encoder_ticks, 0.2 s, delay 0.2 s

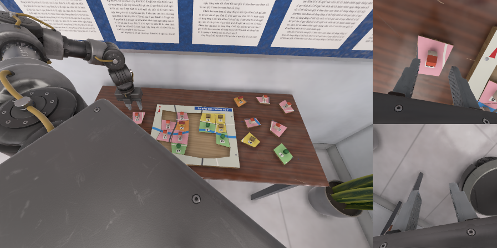R joints 96 71 -123 108 -63 -6 -141, 400 -498 882, 0 0 -100, -100 6 0, 44. L joints 87 85 -120 106 -58 -9 -31, 320 571 844, 1 0 -100, 65 -76 1, 44. Torso joints 787. Base. Head 40 57. Camera 104 45 1469, 41 35 -84, 64 -77 0
3145,2851,651,3275,1326,1980,439,44,3036,3012,688,3252,1388,1949,1694,44,787,0,0,2048,2504,2699

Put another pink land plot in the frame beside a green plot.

3145,2851,650,3275,1326,1980,439,44,3034,3014,690,3242,1390,1952,1692,44,787,0,0,2048,2504,2699
